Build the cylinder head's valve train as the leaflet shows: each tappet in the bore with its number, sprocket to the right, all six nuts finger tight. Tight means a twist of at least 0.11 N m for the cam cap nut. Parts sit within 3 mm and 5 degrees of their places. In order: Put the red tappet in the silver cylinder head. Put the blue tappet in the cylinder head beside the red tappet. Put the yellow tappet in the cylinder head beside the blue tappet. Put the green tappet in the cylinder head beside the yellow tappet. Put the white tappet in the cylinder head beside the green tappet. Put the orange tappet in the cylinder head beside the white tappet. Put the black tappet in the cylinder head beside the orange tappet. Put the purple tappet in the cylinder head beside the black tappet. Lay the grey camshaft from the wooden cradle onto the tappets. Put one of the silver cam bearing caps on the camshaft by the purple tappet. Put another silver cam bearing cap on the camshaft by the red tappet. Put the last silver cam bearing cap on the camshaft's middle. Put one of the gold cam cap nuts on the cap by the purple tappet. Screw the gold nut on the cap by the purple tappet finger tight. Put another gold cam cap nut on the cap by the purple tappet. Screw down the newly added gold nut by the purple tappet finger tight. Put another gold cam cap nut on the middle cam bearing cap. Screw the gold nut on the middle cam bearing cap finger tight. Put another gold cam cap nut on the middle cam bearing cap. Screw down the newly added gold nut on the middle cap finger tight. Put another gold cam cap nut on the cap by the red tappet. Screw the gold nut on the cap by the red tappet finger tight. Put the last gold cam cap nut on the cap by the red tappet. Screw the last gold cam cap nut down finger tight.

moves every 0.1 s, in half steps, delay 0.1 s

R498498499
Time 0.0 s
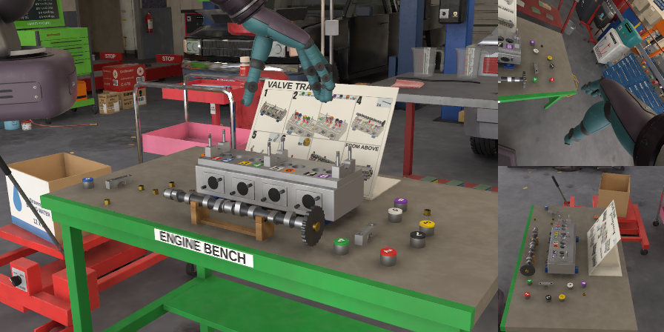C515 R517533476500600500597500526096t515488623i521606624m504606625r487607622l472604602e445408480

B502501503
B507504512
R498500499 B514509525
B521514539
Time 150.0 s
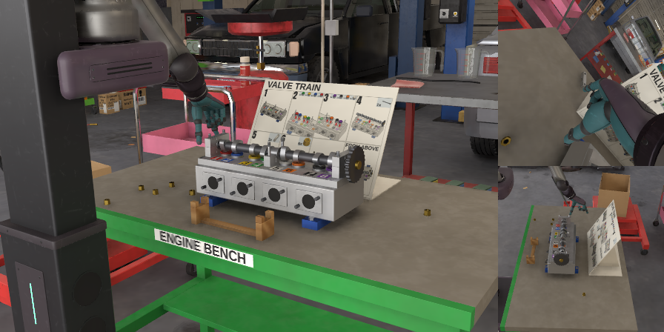C515 R472591666511599495533501595072t515487623i515606624m507543574r490540566l478539559e417463620

R582552632500464487500
R586552628499466488500
R579544606501474489500
R566532584502482492500
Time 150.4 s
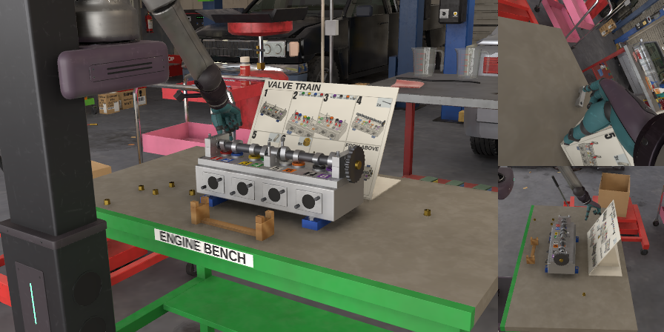C515 R485601688519598496513501599072t515487623i515606624m507543574r490540566l478539559e438475624

R550524565503486495500
R541522556503488495500
R540520549503490495500
R539518539
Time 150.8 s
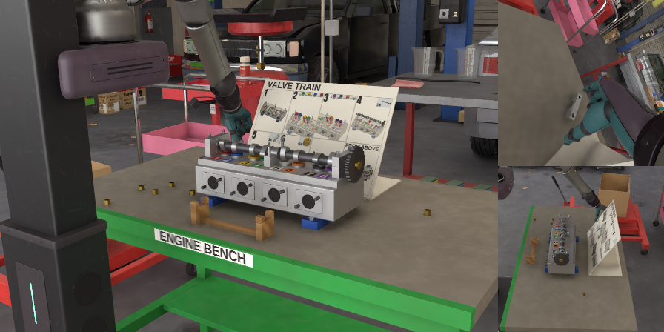C515 R493606700523597498504501600072t515487623i515606624m507543574r490540566l478539559e464485619

R528514525503496499500
R516508512
hold
R501500498
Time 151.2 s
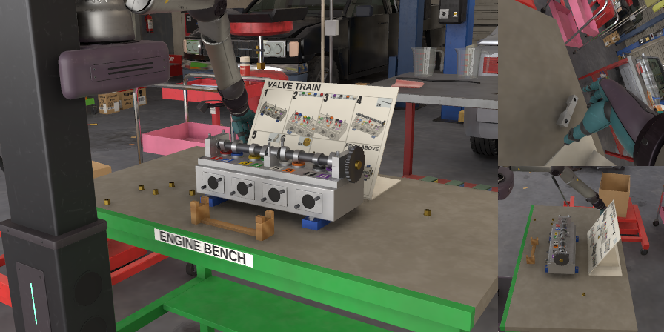C515 R498608705524597499502500600072t515487623i515606624m507543574r490540566l478539559e477497613

hold
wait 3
R498498495
R496498494
hold
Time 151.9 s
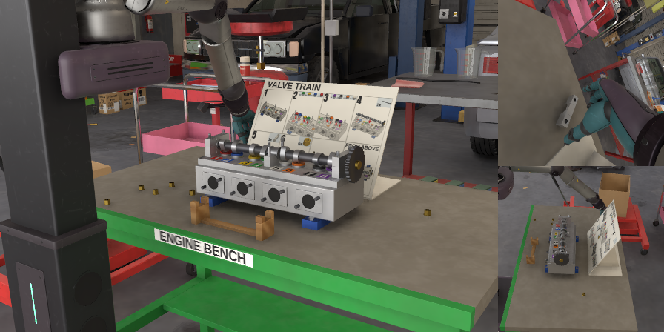C515 R498609705524597500502500600072t515487623i515606624m507543574r490540566l478539559e478498613

hold
hold
R498510495t500505501i500496501
R496524494
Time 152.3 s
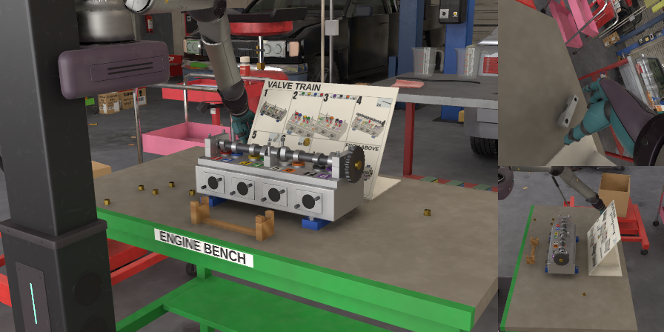C515 R497609705524597500502500600072t515487623i515606624m507543574r490540566l478539559e477497613

R497536492t500510503i500492503m500500498r500501498l500500498
R499536493t500502501i500499501m500501500r500500501l501500500
R501526494m500500501r500500501
R500516496l500500501
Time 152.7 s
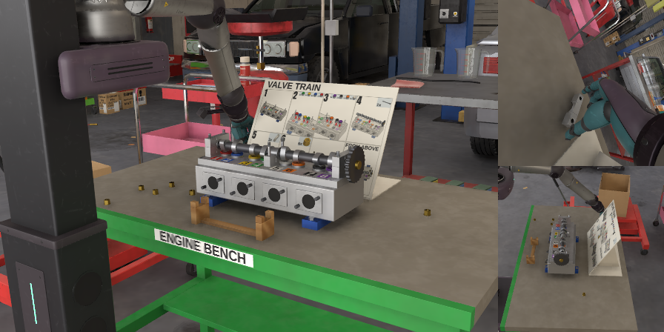C515 R497614704524597500502500600061t515495625i516599626m507543573r490540565l479539558e476502613

hold
hold
hold
hold
